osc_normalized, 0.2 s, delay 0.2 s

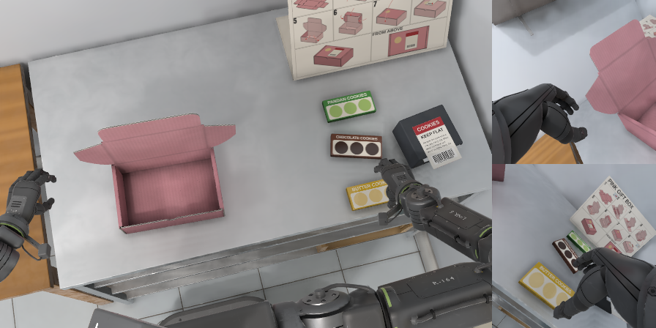R 341 -480 94, 0 0 -100, 100 1 0, 75, tips 12 -4 104, 17 83 105, 4 83 105, -11 83 102, -24 83 88. L 473 241 214, 35 -30 -89, -88 23 -42, 32, tips 12 -17 105, 18 -61 105, 3 -62 105, -10 -62 102, -23 -64 92. Base. Camera 83 -88 1402, 28 -7 -96, -23 -97 0

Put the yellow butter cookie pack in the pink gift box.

[0.007, 0.003, -0.116, 0.005, 0.004, -0.013, -0.86, 0.000, 0.000, 0.000, 0.000, 0.000, 0.000, 0.000, 0.000, 0.000, 0.000, 0.000, 0.000, 0.000, 0.000, 0.000, 0.002, 0.000, -0.001, 0.000, 0.000, 0.000, 0.20, 0.000, 0.000, 0.000, 0.000, 0.000, 0.000, 0.000, 0.000, 0.000, 0.000, 0.000, 0.000, 0.000, 0.000, 0.000, 0.000, 0.000, 0.000]
